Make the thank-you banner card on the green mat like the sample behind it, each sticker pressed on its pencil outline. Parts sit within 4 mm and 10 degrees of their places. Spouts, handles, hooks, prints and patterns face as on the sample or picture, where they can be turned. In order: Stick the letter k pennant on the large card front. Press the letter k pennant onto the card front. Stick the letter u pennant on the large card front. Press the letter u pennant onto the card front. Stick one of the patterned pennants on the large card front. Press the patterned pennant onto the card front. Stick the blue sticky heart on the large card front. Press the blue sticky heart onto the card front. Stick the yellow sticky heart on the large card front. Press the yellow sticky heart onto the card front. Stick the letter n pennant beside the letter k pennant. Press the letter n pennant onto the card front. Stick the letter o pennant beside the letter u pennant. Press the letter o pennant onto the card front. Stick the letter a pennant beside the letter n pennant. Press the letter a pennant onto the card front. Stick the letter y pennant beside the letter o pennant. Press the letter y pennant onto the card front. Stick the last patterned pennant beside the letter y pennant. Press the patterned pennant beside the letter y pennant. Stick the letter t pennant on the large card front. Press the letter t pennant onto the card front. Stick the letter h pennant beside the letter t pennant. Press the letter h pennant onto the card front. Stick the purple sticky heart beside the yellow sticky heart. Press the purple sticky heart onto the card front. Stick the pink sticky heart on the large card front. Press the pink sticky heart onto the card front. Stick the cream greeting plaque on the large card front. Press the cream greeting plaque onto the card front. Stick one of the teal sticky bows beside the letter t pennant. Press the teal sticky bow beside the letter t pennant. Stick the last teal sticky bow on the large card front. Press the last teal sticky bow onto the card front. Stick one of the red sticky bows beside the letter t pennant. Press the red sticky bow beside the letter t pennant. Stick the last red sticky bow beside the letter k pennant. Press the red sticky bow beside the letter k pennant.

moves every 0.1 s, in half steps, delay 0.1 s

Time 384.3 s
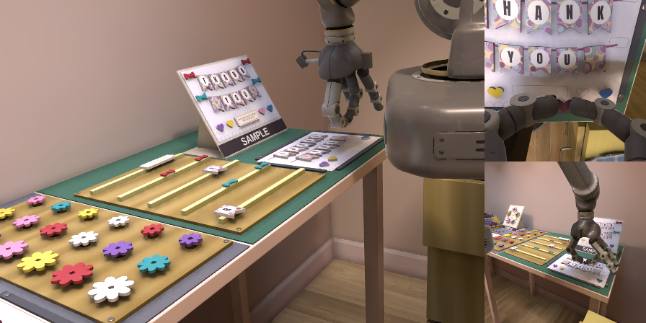C518 R553570520505600507558492581011t500481658i530616664m500515660r470616664e533425452

R528538518
R511526507
R502512500
hold
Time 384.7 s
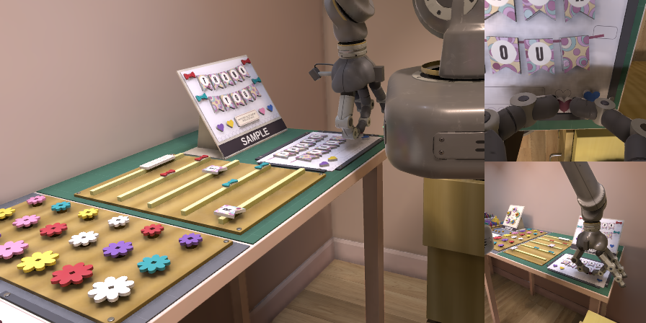C518 R559577523505600508558491581011t500481658i530616663m500515660r470616664e535430461

hold
R500500500
hold
R500506500
R500512502
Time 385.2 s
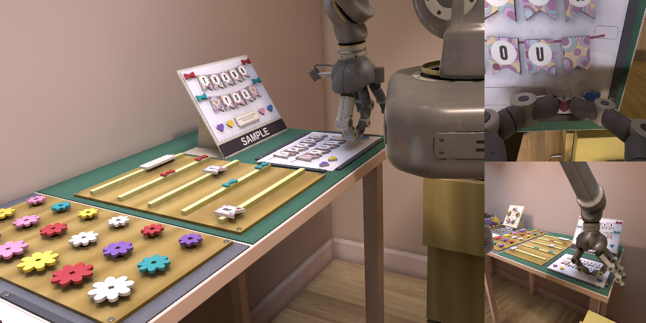C518 R559578523506600508558490581011t500481658i530616663m500515660r470616664e535430461

R500514502
R500512500
R500508498
R500506498
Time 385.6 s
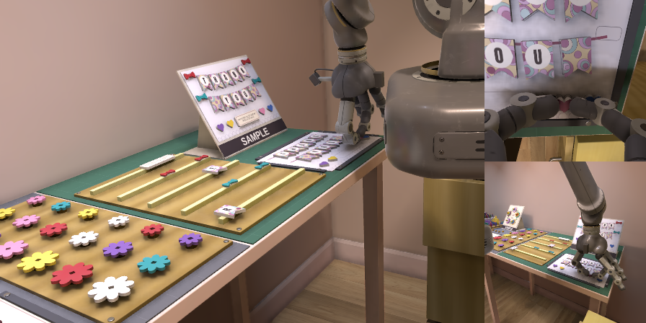C518 R559580524506600508558490581011t500481658i530616663m500515660r470616664e535432463

hold
Rm500499499
Rt500501500m500499500
Rt500499500m500501500
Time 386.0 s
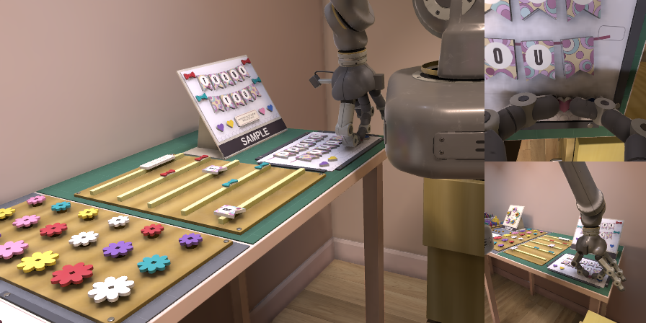C518 R559581523506600508558490581011t500481658i530616663m500515660r470616664e535432464

Rt500497500m500502500
Rt500496500m500503500
Rt500495500m500504499
Ri500504497m500505500r500504497
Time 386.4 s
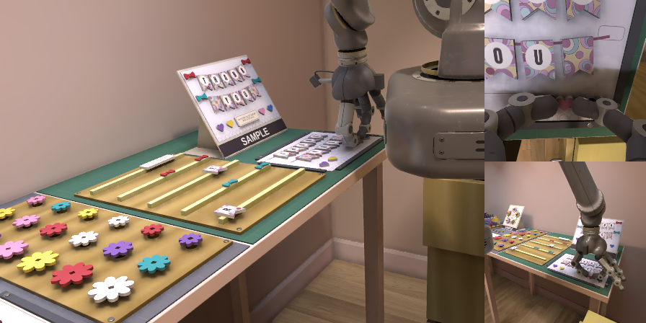C518 R559581523506600508558490581015t500479658i530616663m500517661r470616664e535432464

Rt500498500i500506495m500503500r500506495
Ri500507495m500502500r500507495
Ri500505496r500505496
hold
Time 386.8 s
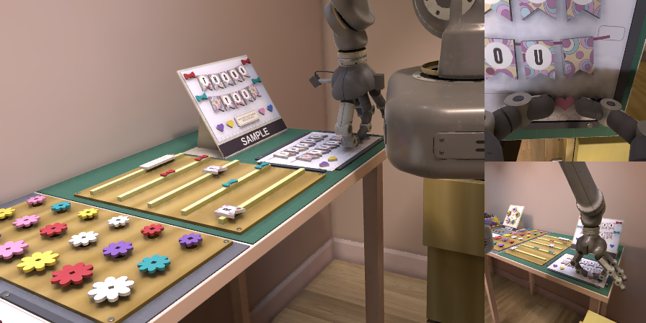C518 R559581523506600508558490581022t500476658i530621660m500521660r470621660e535432464

Ri500501499r500501499
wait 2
R500492500
R502484502
R511484511504502498500
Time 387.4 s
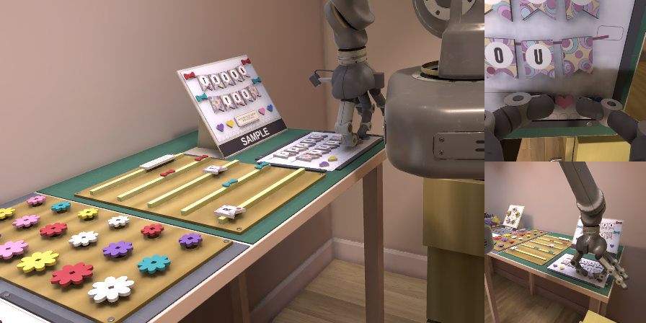C518 R559580523506600508558490581023t500476658i530624657m500522660r470624657e535432463

R518492519506500497500
R520502520504500498500
R517508517
R509510509
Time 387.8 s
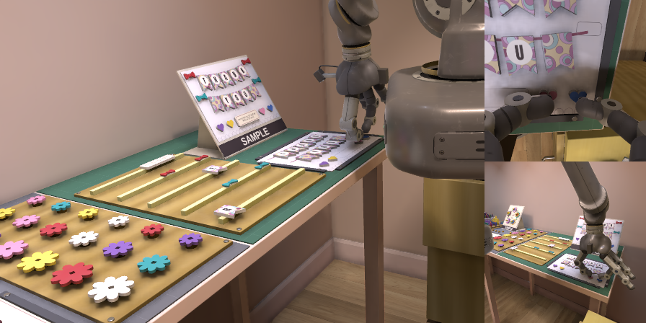C518 R563579527507599511558487580023t500476658i530624657m500522660r470624657e536431463

R502512504
R500512500
R500514500t500500501
hold
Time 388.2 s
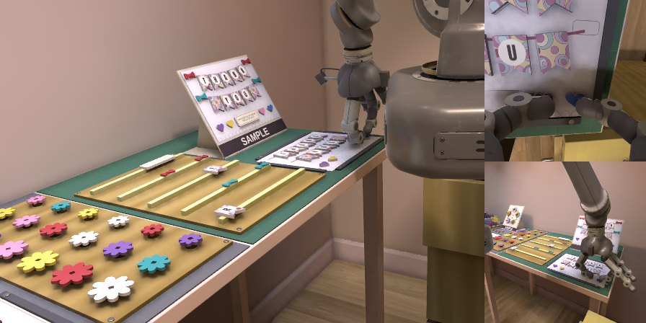C518 R563580528507599511558487580022t500477656i530624657m500522660r470624657e536433466

R502512502t500499503
hold
Rt500498504
R502508502t500498505
R502498502t500497505
R502486500t500494505m500502500
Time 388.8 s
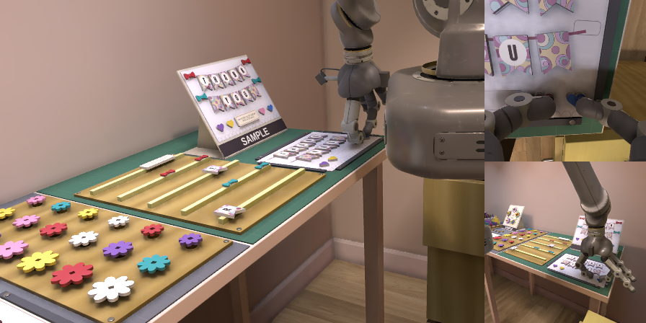C518 R563580528507599510558488580021t500477657i530624657m500522660r470624657e536433466

R497468492
R488450479t500497500m500502500
R474446452500502500500t500500498
R460456429498504500500
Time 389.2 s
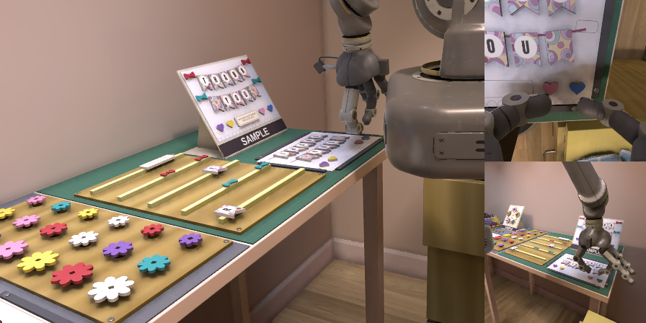C518 R562574526507599511558487580028t500473660i530624657m500523660r470624657e536428459

R453470416498508500500
R450482410498512500500
R450492408498516500500
R448498408498518500500e475488424
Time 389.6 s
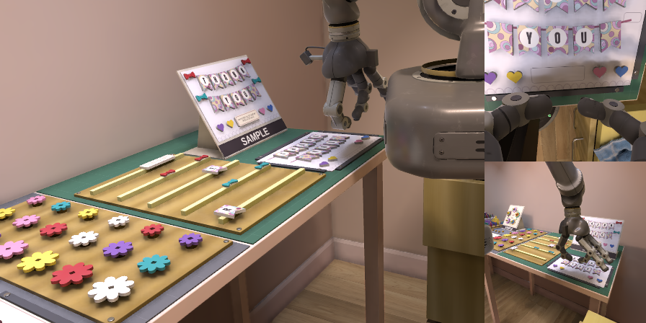C518 R551566506507599510564488575027t500474658i530625657m500524660r470624657e534420442

R450500410498522500500e484488429
R450500412498524500500e505484441
R450500414498526500500e520480450
R448500412496530502500e526482454
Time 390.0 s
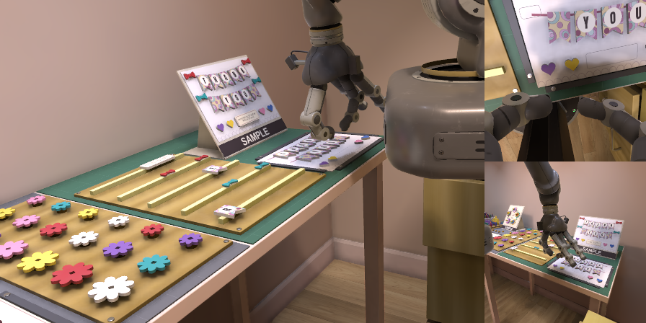C518 R540566486508599509577488563027t500474658i530624657m500524660r470624657e532416426

R442500413496532502500e527486460
R437500417498534502500e517492462
R429500426498536502500e496498458
R420500435498536502500e480506458
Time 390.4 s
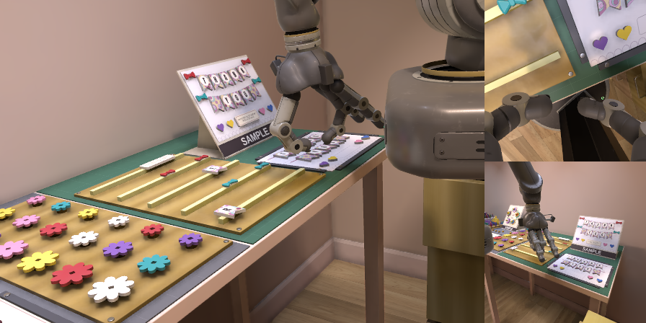C518 R527566467509599506590490542027t500474658i530624657m500524660r470624657e537413415

R409500452498538502500e466514461
R403500470496538504500e453522466
R399500495496538504500e442530477
R397500517498538504500e435536490
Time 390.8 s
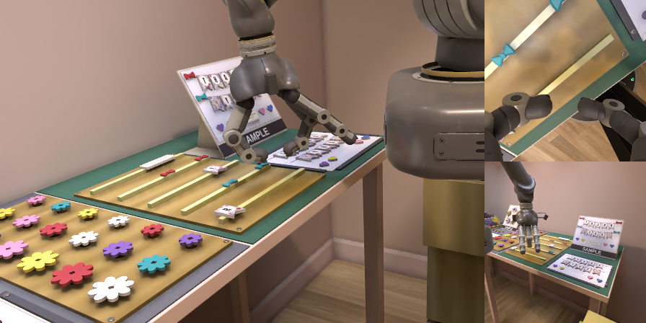C518 R507566457509600502598491515027t500474658i530624657m500524660r470624657e529416406

R401500539498538504500
R408500554498538504500
R415500566500536504500
R420500571501534506500
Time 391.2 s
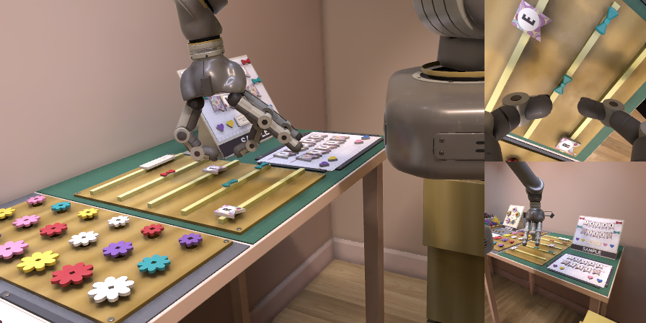C518 R486566466508600499599492486027t500474658i530624657m500524660r470624657e514425404

R424500573501532506500
R426500575502530504500
R426502577502528504500
R426502577500526504500
